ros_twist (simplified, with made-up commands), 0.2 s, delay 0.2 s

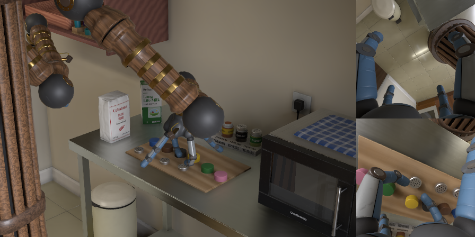R 471 -331 39, 0 0 -100, 58 82 0, 46, tips 0 -33 163, 145 0 159, 0 33 163, -143 0 160. L 440 271 162, 0 0 -100, 0 -100 0, 195, tips 0 110 179, 110 0 179, 0 -110 179, -110 0 179. Camera -1085 -1247 988, 79 47 -40, 52 -86 0

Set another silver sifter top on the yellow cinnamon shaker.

right_twist: {linear: {x: 0.000, y: 0.000, z: -0.064}, angular: {x: 0.00, y: 0.00, z: 0.00}}
right_gripper: {position: 0.045}
right_thumb: {thumb_x: 0.000, thumb_y: 0.000, thumb_z: 0.000}
right_index: {index_x: 0.000, index_y: 0.000, index_z: 0.000}
right_middle: {middle_x: 0.000, middle_y: 0.000, middle_z: 0.000}
right_ring: {ring_x: 0.000, ring_y: 0.000, ring_z: 0.000}
left_twist: {linear: {x: 0.000, y: 0.000, z: 0.000}, angular: {x: 0.00, y: 0.00, z: 0.00}}
left_gripper: {position: 0.195}
left_thumb: {thumb_x: 0.000, thumb_y: 0.000, thumb_z: 0.000}
left_index: {index_x: 0.000, index_y: 0.000, index_z: 0.000}
left_middle: {middle_x: 0.000, middle_y: 0.000, middle_z: 0.000}
left_ring: {ring_x: 0.000, ring_y: 0.000, ring_z: 0.000}
